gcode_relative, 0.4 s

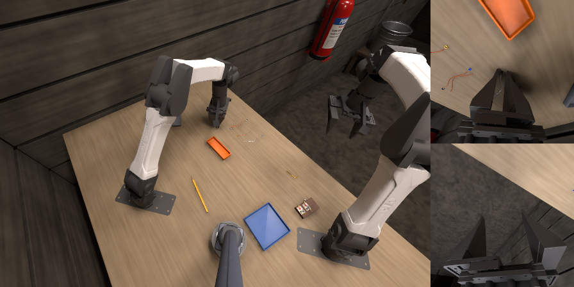R 398 -297 128, -1 5 -100, -1 100 5, 75. L 425 143 12, 0 1 -100, -2 100 1, 17. Head 14 55. Camera -90 18 635, 56 14 -82, 25 -97 0

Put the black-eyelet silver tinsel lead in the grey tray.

T2 G91 G1 X0.1 Y-1.8 Z-0.1 A-0.5 B0.0 C-0.2 S0.5
